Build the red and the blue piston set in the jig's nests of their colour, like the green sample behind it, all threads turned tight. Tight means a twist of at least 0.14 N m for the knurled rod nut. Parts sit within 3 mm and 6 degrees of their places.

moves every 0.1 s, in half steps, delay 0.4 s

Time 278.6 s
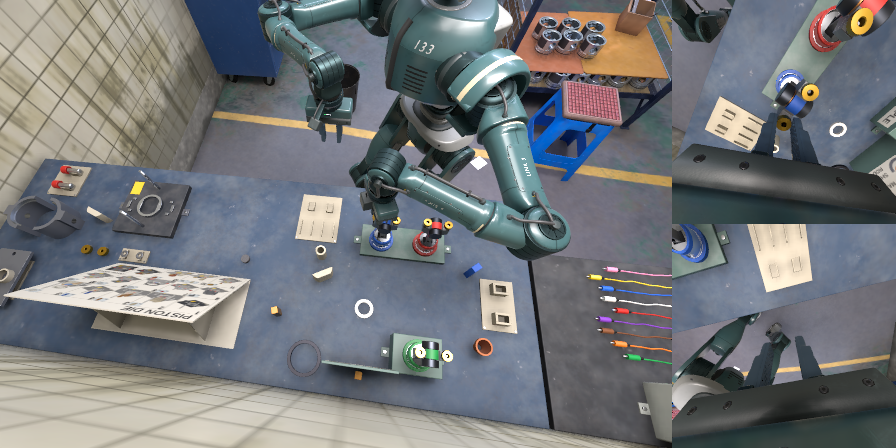C566 R493666388500600499401500514032e458626453 L522676333499600500504500400020e591632302

L500502500500498500510
L500502500500498500508
hold
hold
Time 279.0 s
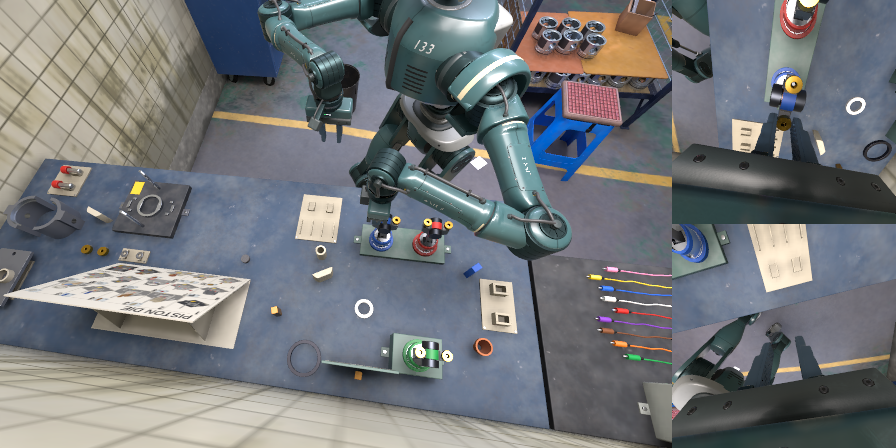C566 R493666388500600499401500514032e458626453 L522676333499600500482500402020e591632302

L500498500500492500500
L500498500500454500500
L500500500500412500500
L500500500500388500500
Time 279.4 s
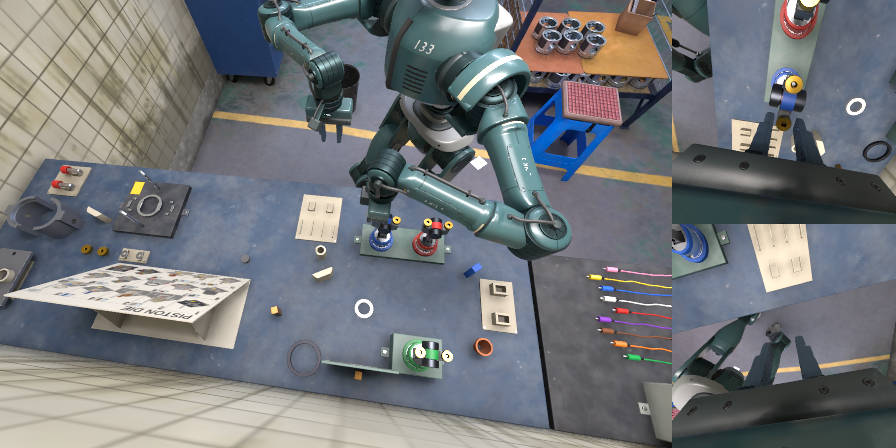C566 R493666388500600499401500514032e458626453 L522677333499600500483500401028e591632302

L500500500500384500500
L500500500500382500500
L500500500500382500500
L500500500500384500500e500496500
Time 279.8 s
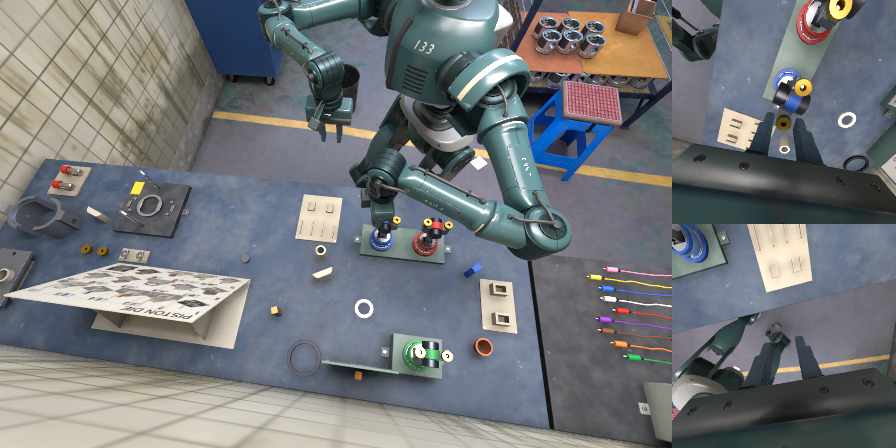C566 R493666388500600499401500514032e458626453 L522676333499600500515501401028e591633302

L500500500500384500500
L500500500500384500500
L500500500500382500500
L500500500500382500500
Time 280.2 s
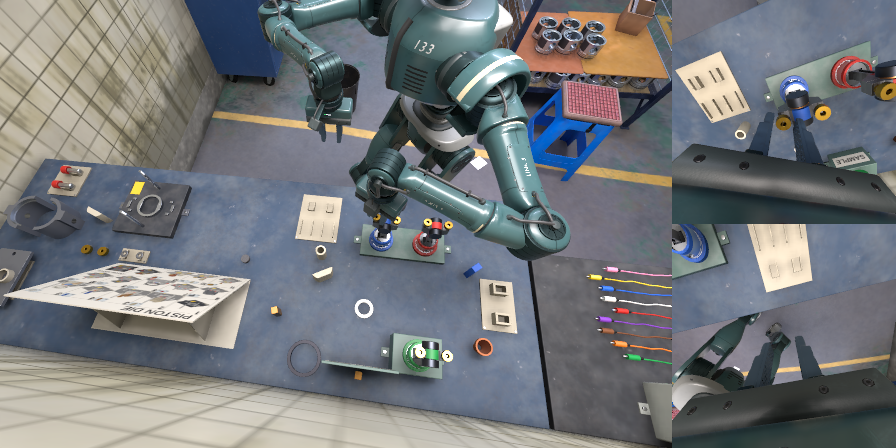C566 R493666388500600499401500514032e458626453 L522676333499600500584501446028e591633302

L500500500500384500500e497498501
L500500500500384500500
L500500500500384500500
L500502500500384500500
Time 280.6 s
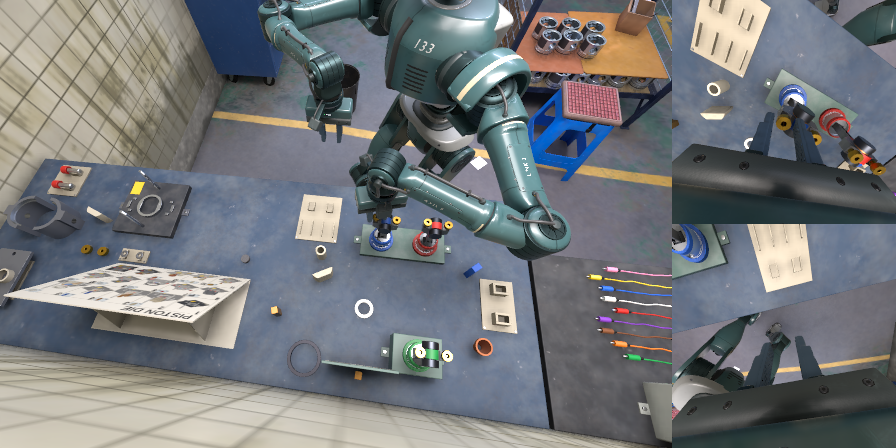C566 R493666388500600499401500514032e458626453 L522676333499600500596501527028e591633302

L500500500500382500500e498492499
L500500500500382500500
L501498498500382500500
L500500500500384500500
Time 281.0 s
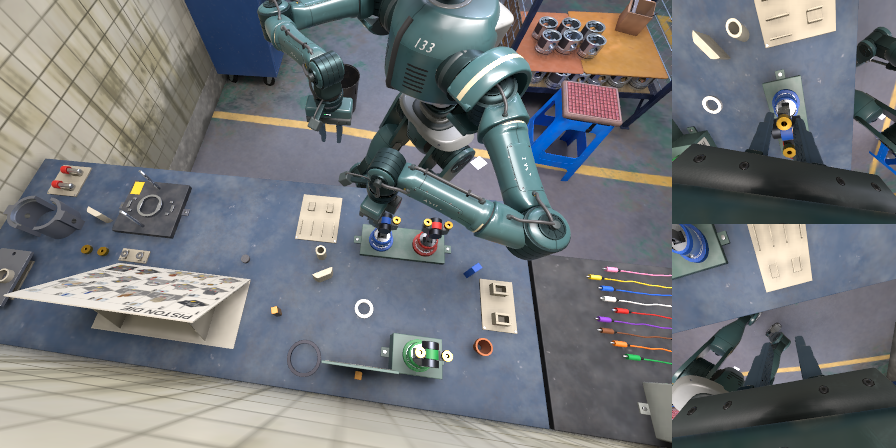C566 R493666388500600499401500514032e458626453 L522676333499600500534500594028e591633302

L500500500500384500500
L500500500500384500500
L500500500500382500500
L500500500500384500500
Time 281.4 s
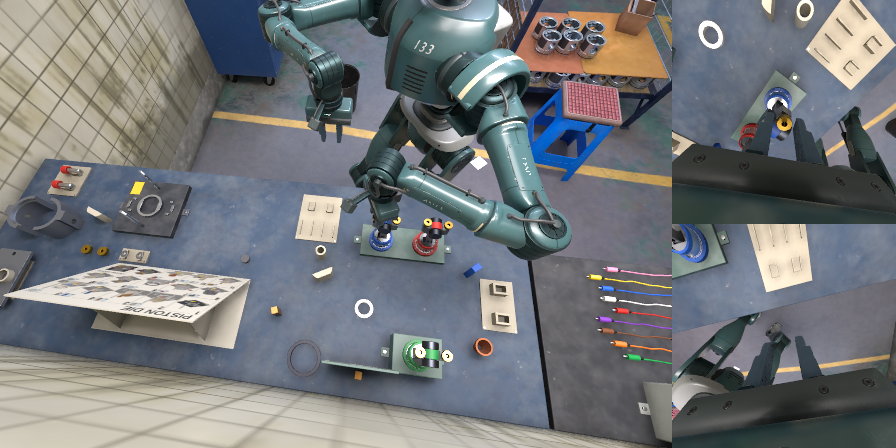C566 R493666388500600499401500514032e458626453 L522676333499600500452500588028e590632302

L500500500499384502500
L500500500499384502500e504496500
L500500500500390500487
L500500500500430500500
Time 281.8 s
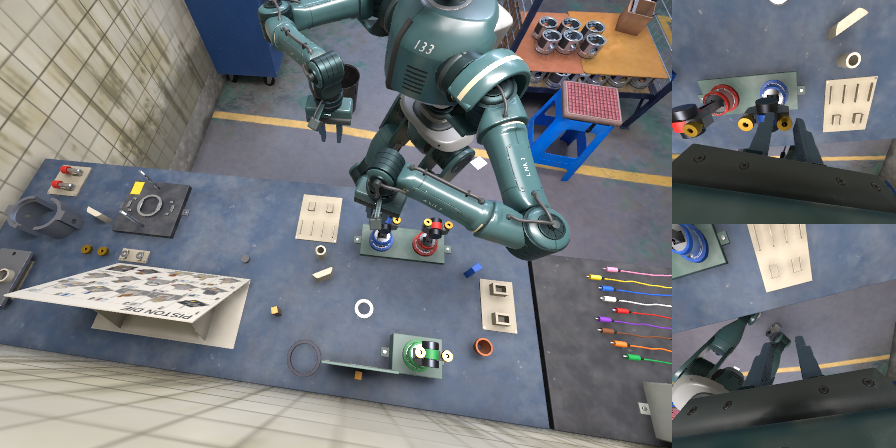C566 R493666388500600499401500514032e458626453 L522676333500600500405500533028e590633302

L500502500500472500500
hold
L500500500500508500500
L500500500500548500494
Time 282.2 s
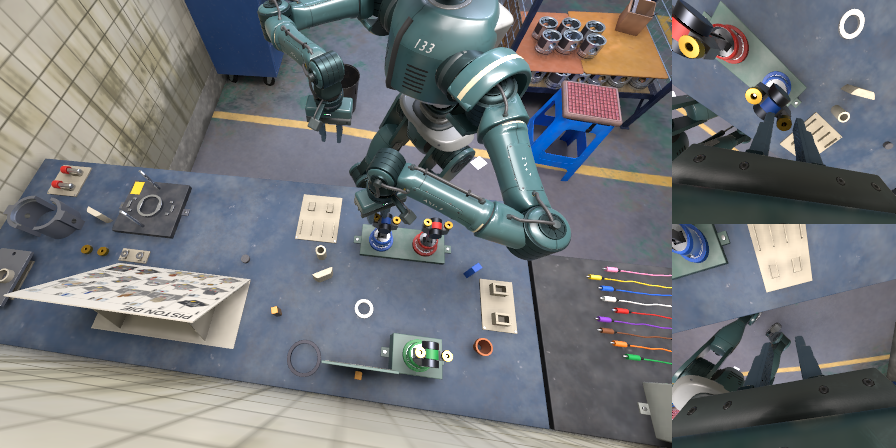C566 R493666388500600499401500514032e458626453 L522676333499600500412499453023e591633302

L500500500500590500500
L500502500500612500500
L500502500500616500500
L500502500500616500500e500494500
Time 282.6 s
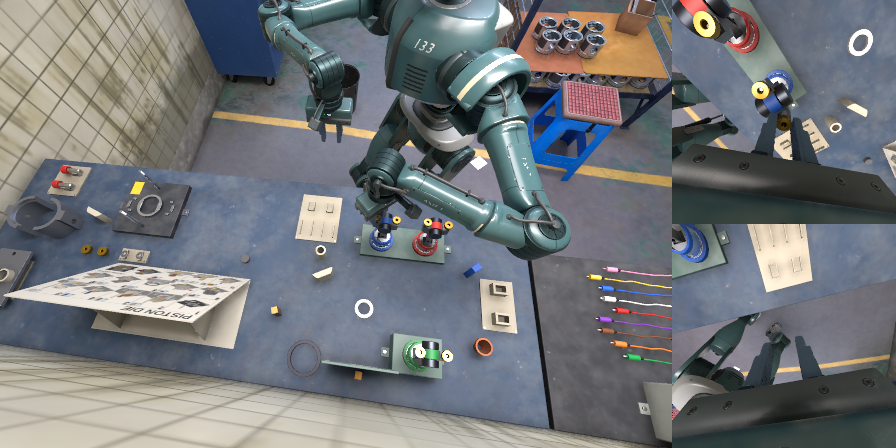C566 R493666388500600499401500514032e458626453 L522676333499600500415500447020e590633302

L500502500501616498500
L500502500501618498500
L502502501501618498500
L502502501500616500500
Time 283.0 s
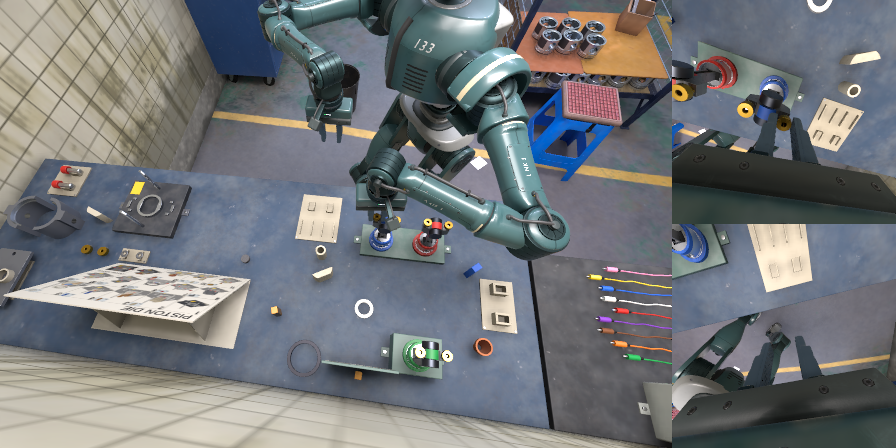C566 R493666388500600499401500514032e458626453 L522676333499600500401499513020e591633302

L500502500500616500500
L501500498500616500500
L501500498500616500500
L500500500500616500500e500496500
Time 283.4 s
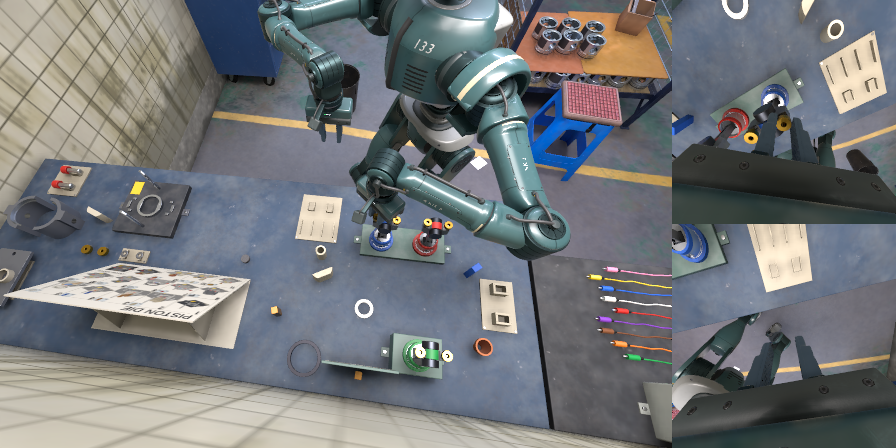C566 R493666388500600499401500514032e458626453 L522676333499600500453499588020e590633302

L500500500500618500500
L500500500500618500500
L500500500500616500500
L500500500500616500500
